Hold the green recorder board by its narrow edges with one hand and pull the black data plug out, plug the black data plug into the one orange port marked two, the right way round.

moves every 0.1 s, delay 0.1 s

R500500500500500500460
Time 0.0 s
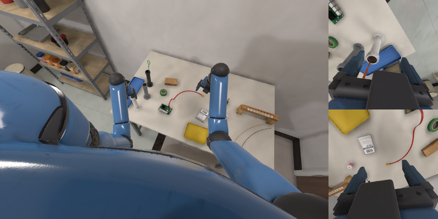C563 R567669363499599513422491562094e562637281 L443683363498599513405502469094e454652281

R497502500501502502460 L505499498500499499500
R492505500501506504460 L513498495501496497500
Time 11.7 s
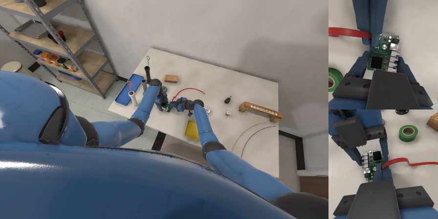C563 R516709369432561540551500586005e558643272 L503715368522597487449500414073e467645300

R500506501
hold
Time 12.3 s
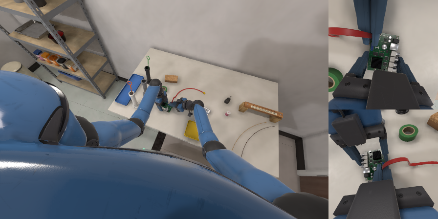C563 R516709370432561540551500586005e558643273 L503715368522597487449500414073e467645301

R499511502
hold
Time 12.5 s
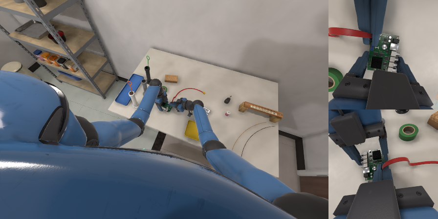C563 R516710370432561540551500586005e558643274 L503715368522597487449500414073e467645301

L500509497
R499507502
R500505502
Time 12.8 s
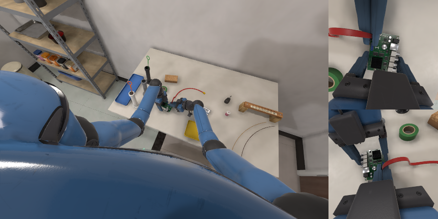C563 R516710370432561540551500586005e558643274 L503715368522597488449501414073e467645301

R500503502 L500509497499501500500
R500502501
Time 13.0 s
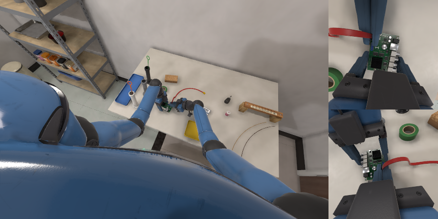C563 R516710370432561540551500586005e558643273 L503715368522597488449501414073e467645301

R500501501
R500500501
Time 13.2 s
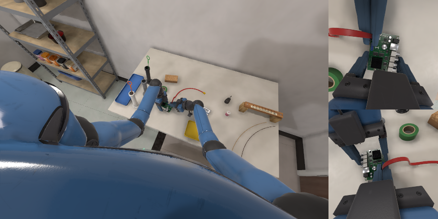C563 R516710369432561540551500586005e558643273 L503715368522597488449501414073e467645300

hold
hold
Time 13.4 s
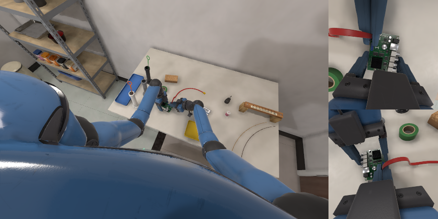C563 R516710369432562540551500586005e557643272 L503715368522597488449501414073e467645300

R500501502
R500502502500500500517
hold
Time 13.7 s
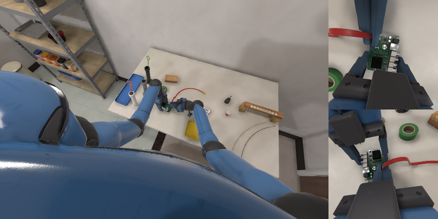C563 R516710369432562540551500586005e557643272 L503715368522597488449501414073e467645300

hold
hold
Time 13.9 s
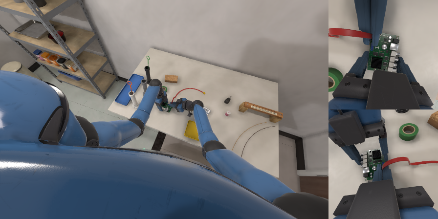C563 R516710369432561540551500586006e558643273 L503715368522597488449501414073e467645300

hold
hold
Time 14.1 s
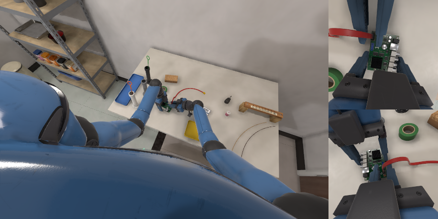C563 R516710369432561540551500586022e557643273 L503715368522597488449501414073e467645300

R501500500
R505496498 L499504498
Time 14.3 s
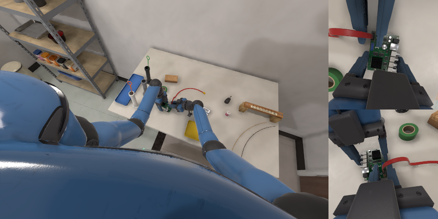C563 R516710369432561540551500586022e557643273 L503715368522597488449501414073e467645300

R510491495 L499500499499501500521
R515486492 L500499499
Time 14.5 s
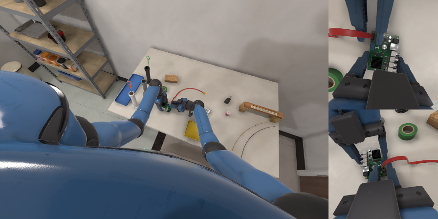C563 R517709368432562540551500586022e558643271 L503715367522597487449501414073e467645299

R520481488
R522475486
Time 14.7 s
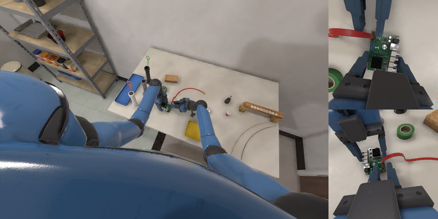C563 R521705366432562540551500586022e559645266 L503715366522597487448500414078e467645298

R522471487
R517471489
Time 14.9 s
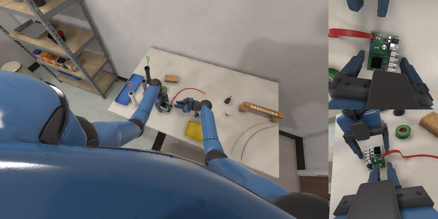C563 R526699363432562540551500586022e560647262 L503715367522597487448500414094e467645299

R513476492
R507486497 L499495501
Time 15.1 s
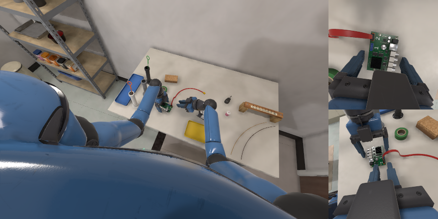C563 R529693361432562540551500586022e561649259 L503715367522597487448500414094e467645299

L499488500
L499480500
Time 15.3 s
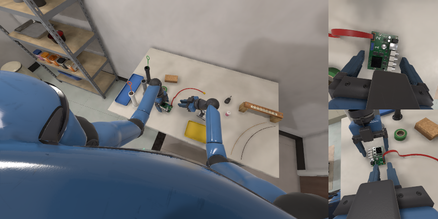C563 R531691360432562540551500586022e562649257 L503712367522597487448500414094e467646298

L499473501500499500500
L498470501
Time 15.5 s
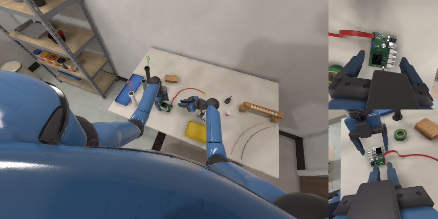C563 R531691360432562540551500586022e562649257 L502707367522597487449500414094e467646298

L498473500
L499484500
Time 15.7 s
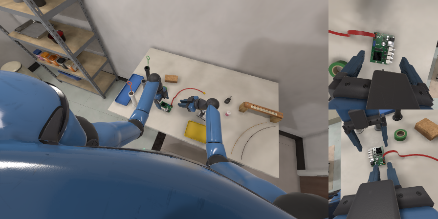C563 R531691360432562540551500586022e562649257 L502702367522597487449500414094e466646298

L500495501
hold
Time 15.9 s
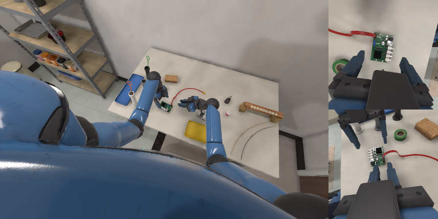C563 R531691360432562540551500586022e562649257 L502699367522597487449500414094e466646298

L500500500
hold
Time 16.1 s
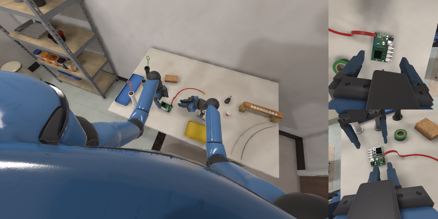C563 R531691360432562540551500586022e562649257 L502699367522597487449500414094e466646298

hold
R500499499
R500499498
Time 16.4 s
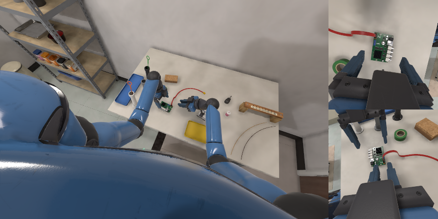C563 R531691360432562540551500586022e562649257 L502699367522597487449500414094e466646298

R500499499
hold
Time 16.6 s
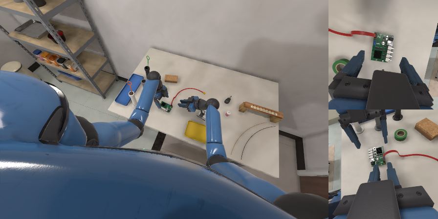C563 R531691360432562540551500586022e562649257 L502699367522597487449500414094e466646298

hold
hold
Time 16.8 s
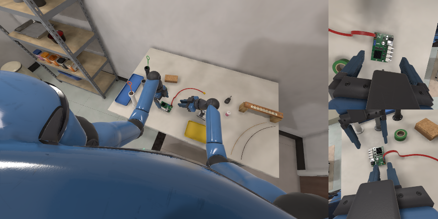C563 R531691360432562540551500586022e562649257 L502699367522597487449500414094e466646298

hold
hold
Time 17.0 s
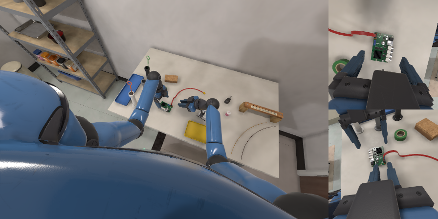C563 R531691360432562540551500586022e562649257 L502699367522597487449500414094e466646298

hold
hold
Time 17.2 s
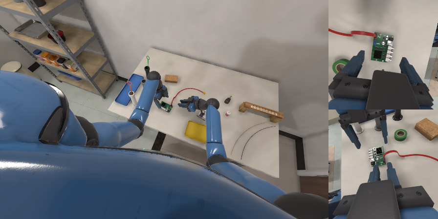C563 R531691360432562540551500586022e562649257 L502699367522597487449500414094e466646298

hold
hold
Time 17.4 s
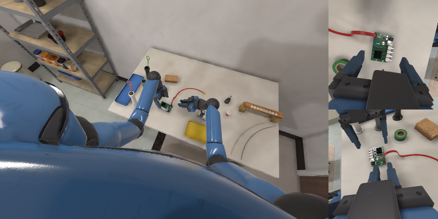C563 R531691360432562540551500586022e562649257 L502699367522597487449500414094e466646298

done
